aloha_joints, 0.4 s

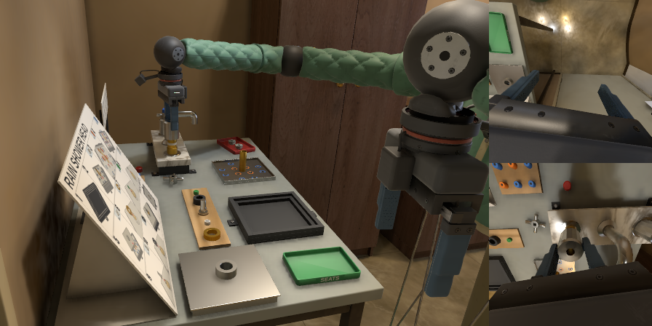R joints 87 47 -81 86 87 -96 -163, 883 -330 146, 0 0 -100, 37 -93 0, 44. L joints 96 83 -78 125 -80 104 -136, 560 469 252, 0 0 -100, 0 100 0, 110. Torso joints 623. Base. Camera 784 811 493, -10 -92 -38, -99 9 5
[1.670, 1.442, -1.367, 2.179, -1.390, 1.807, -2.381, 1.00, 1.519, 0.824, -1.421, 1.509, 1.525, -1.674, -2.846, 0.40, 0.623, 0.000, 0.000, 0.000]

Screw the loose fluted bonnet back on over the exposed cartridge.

[1.670, 1.442, -1.367, 2.179, -1.390, 1.807, -2.382, 1.00, 1.493, 0.825, -1.424, 1.510, 1.509, -1.651, -2.846, 0.31, 0.623, 0.000, 0.000, 0.000]
